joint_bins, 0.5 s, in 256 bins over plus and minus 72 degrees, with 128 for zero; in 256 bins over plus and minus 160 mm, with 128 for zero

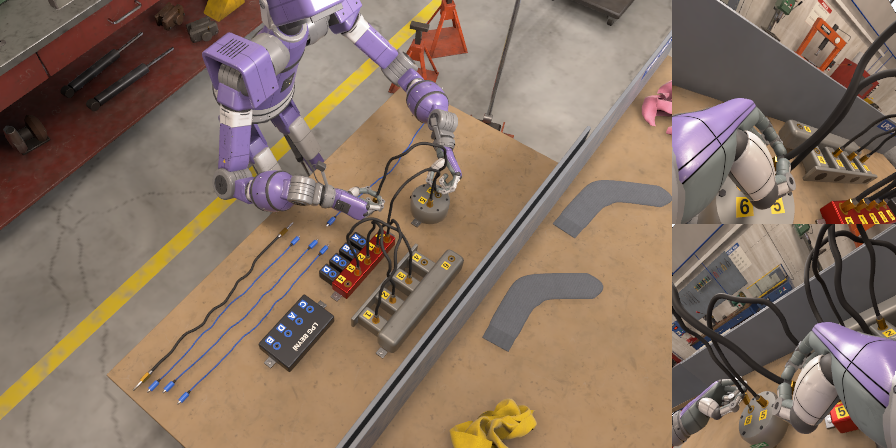R joints 34 31 4 116 64 -56 51, 534 -170 174, 24 89 -39, 97 -26 0, 0, tips 17 36 106, 19 55 108, 6 45 63, -10 43 56. L joints 63 22 -38 81 71 -36 43, 623 -21 109, 0 -92 -39, -100 -1 3, 0, tips 17 -37 106, 19 -56 108, 7 -46 62, -10 -43 56. Torso joints 444. Base. Camera 1132 -1030 1639, -36 41 -84, 77 63 -3

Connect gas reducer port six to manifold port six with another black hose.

128 128 128 128 128 128 128 1 128 128 128 128 128 128 128 128 128 128 128 128 127 128 128 127 129 129 126 0 128 128 128 128 128 128 128 128 128 128 128 128 128 128 128 128
